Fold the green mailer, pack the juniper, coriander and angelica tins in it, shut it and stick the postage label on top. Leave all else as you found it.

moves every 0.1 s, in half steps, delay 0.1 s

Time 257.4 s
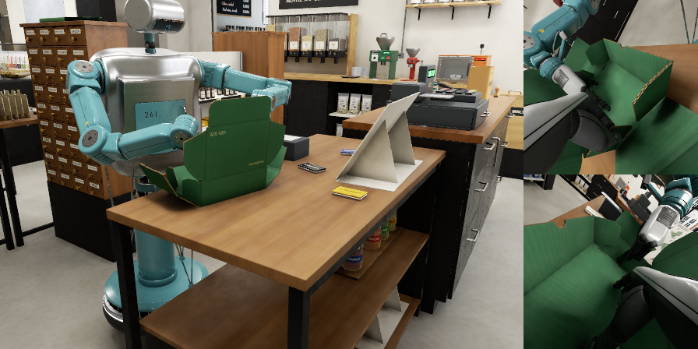C517 R465603540500600498582501558072t515488622i515608623m506544574e381569543 L490593563528596496572482567000t515460624i517448624m506455562e513540648

R476476512508494498500
R476450514508494496500t503501500i502501499 L504520502
R476428516t497497501i502503500
R474414516504500498500t496496501i502503500
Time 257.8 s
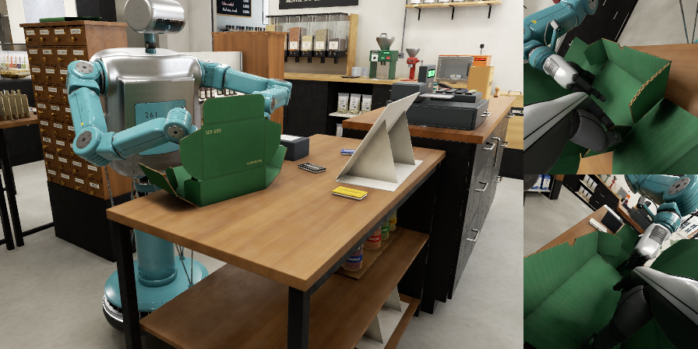C517 R460595543501600502579498561067t519492622i513603624m506544574e377569541 L490594564528596496572482567000t515460624i517448624m506455562e513541649

R470406512504504496500
R466404505506506496500i501500500
R460406489506510496500
R454414471506514496500 Lt500475488
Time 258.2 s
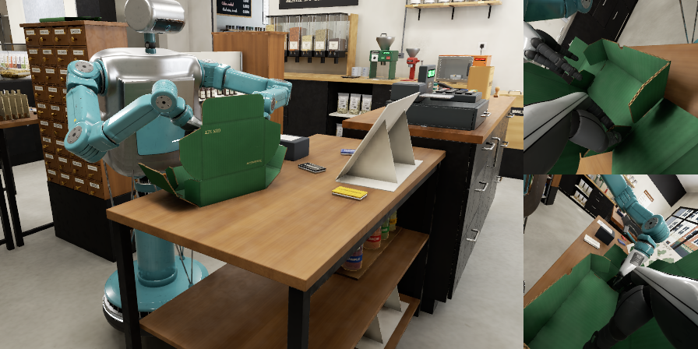C517 R453575545504600504581494559070t515488623i515604624m506544574e374565537 L490594564528596496572482566000t515460624i517448624m506455562e513541649

R449420455504518494500
R451428449504518494500e468478479
R469456463504512498500
R490486486
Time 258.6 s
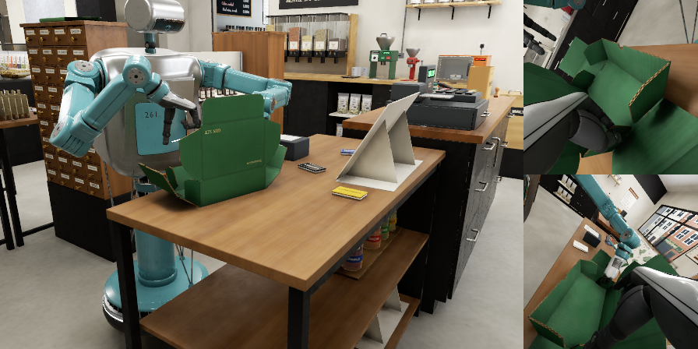C517 R443559536509599506587489548070t515488623i515603625m506544574e367560532 L490594564528596496572482567000t515460624i517448624m506455562e513541649

R500502496
L504514500
hold
hold
hold
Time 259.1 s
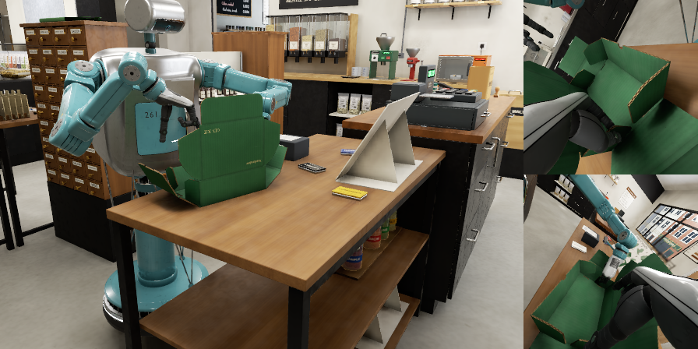C517 R442558536509599507587489547070t515488623i515603625m506544574e366559531 L490594564528596496572482567000t515460624i517448624m506455562e513541648

R504504498
hold
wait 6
Rt514508502i501506498m500500505
Rt544533499i504517493m499508528
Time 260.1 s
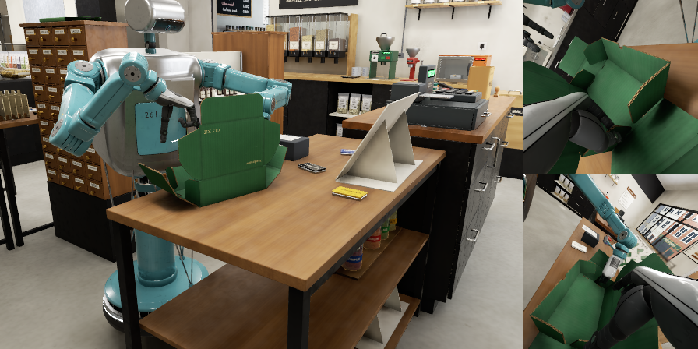C517 R442558535509599507587489547070t516488623i515603625m506544574e367559531 L490594564528596496572482567000t515460624i517448624m506455562e513541648

Rt558564482i508531482m497548550
Rt541585462i510534474m498593532
Rt498585453i507522481m499593500
Rm501557480
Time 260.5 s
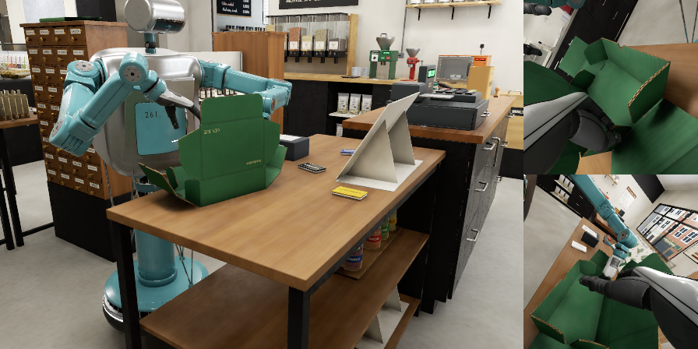C517 R442559535509599507587489547046t581564598i524637605m503613626e367559531 L490594564528596496572482567000t515460624i517448624m506455562e513541648

Rt480524487
Rt490506498i500498501m500503498 Lt501474488i504521489
Rt499499501i499476511m500484509
Rt502497503i498454508m500458512
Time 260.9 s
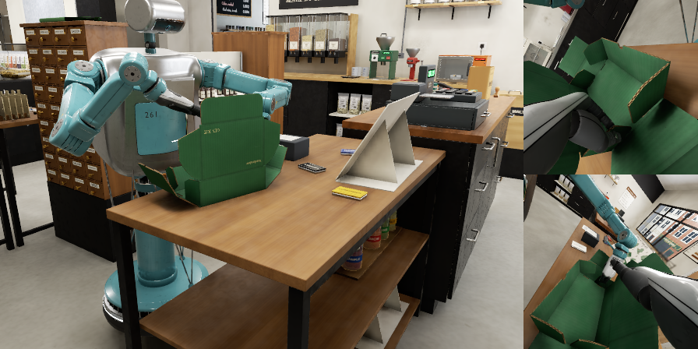C517 R442559535509599507587489547024t558602575i526637605m504646609e367559531 L490594564528596496572482567000t515460624i517448624m506455562e513541648

Rt504495504i498450498m500447503
Rt505495503m500459495
hold
Ri500496497m500492496
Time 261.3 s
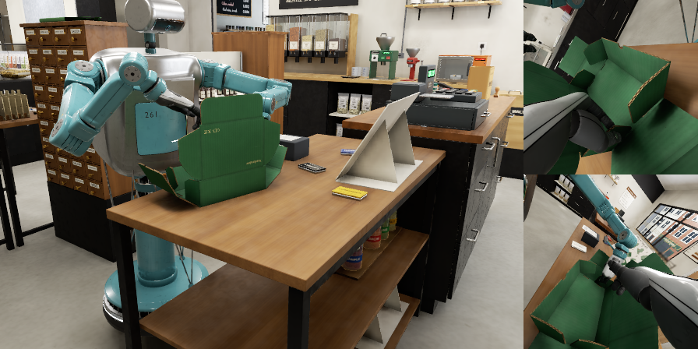C517 R442559535509599507587489547000t562597579i523583607m504589614e367559531 L490594564528596496572482567000t515460624i517448624m506455562e513541648

hold
R498504498498500500500i499492496m500491495
R476526498492492500500i500494495m500493494
R448552497482484498500t499500500i500494496m500493495
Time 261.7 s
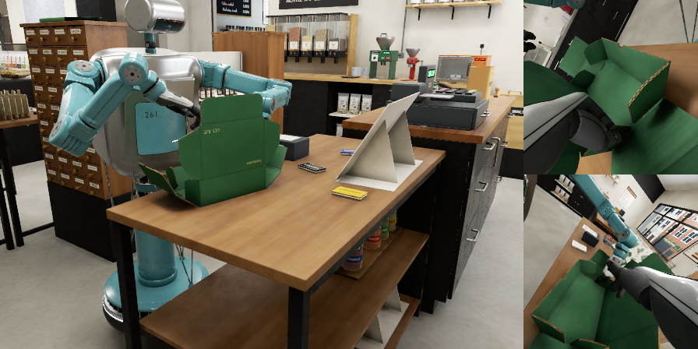C517 R442559535509599506587489548000t564596579i523579604m504582611e366559531 L490594564528596496572482567000t515460624i517448624m506455562e513541648

R430566497478480498500t498501500i500495497m500494497
R430568499478480500500t496502500i500494497m500494497
R442566499482482500500t501499500i500497499m500497500
R458564499486486500500
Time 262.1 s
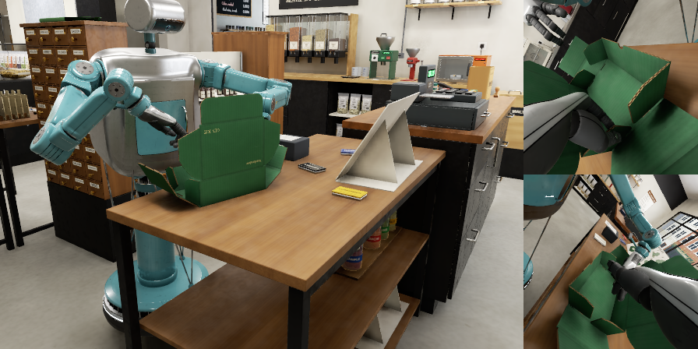C517 R430571535510599493581496559000t562597579i523571599m504573605e352565533 L490594564528596496572482567000t515460624i517448624m506455562e513541648

R474562500492492500500
R488558500
R504544490
R518528478498500500500 Lt502474488
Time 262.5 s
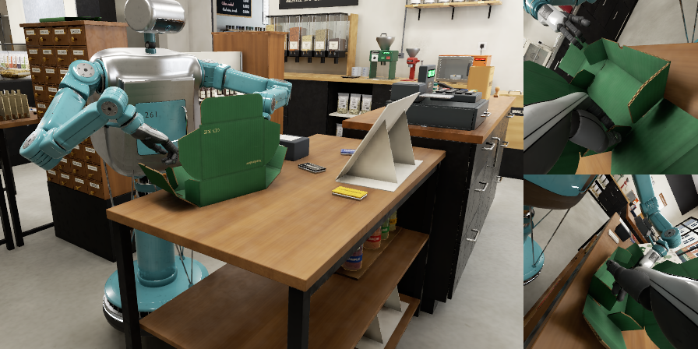C517 R423585534511599487576500565000t564595579i523570599m504572606e342570537 L490594564528596496572482567000t515460624i517448624m506455562e513541648

R524514474
R522512474498500498500
R520514476498500498500
R520516476496500498500
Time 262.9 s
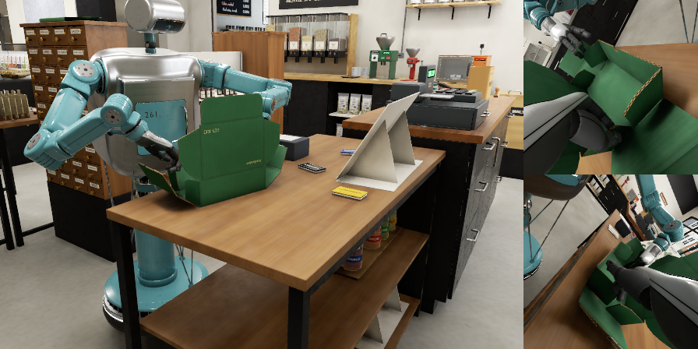C517 R428588529512598486576499565000t564595579i523570599m504572605e345571537 L490594564528596496572482567000t515460624i517448624m506455562e513541648

R520518478
R520520478498500498500i499500501
R522520474
R524518470498500500500
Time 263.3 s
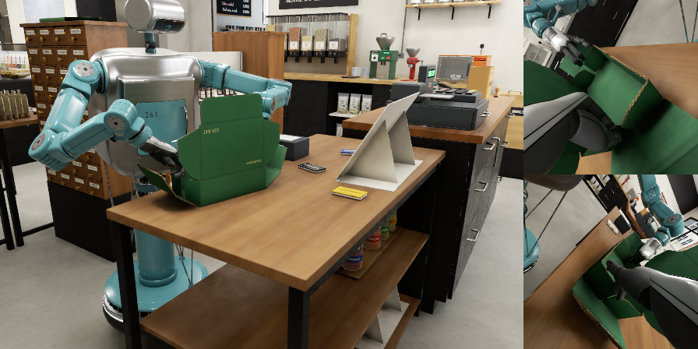C517 R432591525514598485576499565000t564595579i522570599m504572606e348571537 L490594564528596496572482567000t515460624i517448624m506455562e513541648

R516512484i500499501
R504508500
R500508506
R502512506i501500500
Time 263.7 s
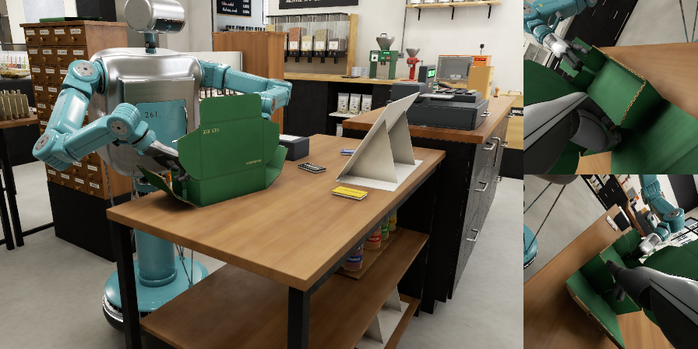C517 R435592522515598484576499565000t564595579i522569600m504572605e351571537 L490595564528596496572481567000t515460624i517448624m506455562e513541648

Rm501500500
hold
hold
R498514504i501501501m500501500
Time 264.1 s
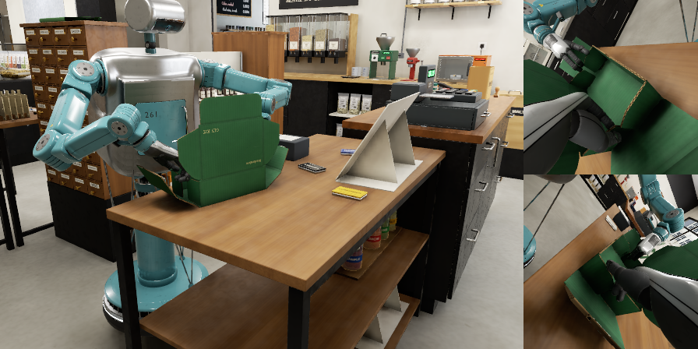C517 R435593523515598485577498564000t564595579i522569599m505572605e351571537 L490595564528596496572482567000t515460624i517448624m506455562e513541648

R498518504
R496524504i502501501
R496526504t499501500
R496526504
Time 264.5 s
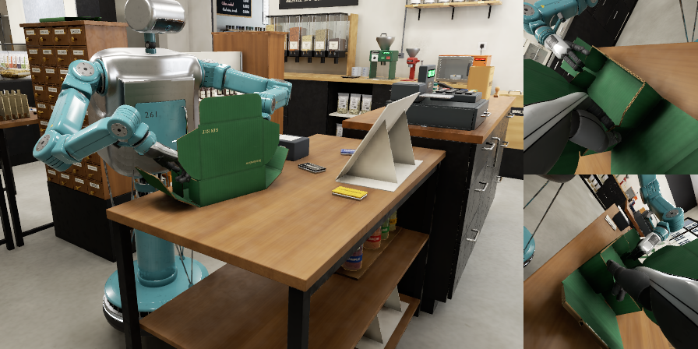C517 R435593523516598485577497564000t564596579i522570599m505572605e351571537 L490595564528596496572482567000t515460624i517448624m506455562e513541648

hold
Rt501500501 Lt503474487i504520489
Rt501499501m499500500
Rt501499501
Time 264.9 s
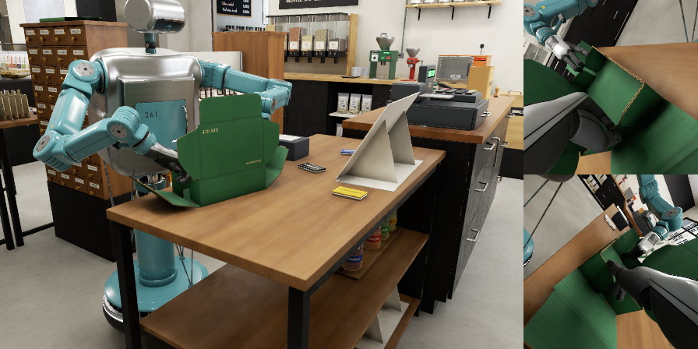C517 R436594522516598486577497564000t564597579i522569599m505572605e351572537 L490595564528596496572482567000t515460624i517448624m506455562e513541648

Ri502501502
R494524506m500500501 L500496498500500500500
hold
Rt501498501 L500500500
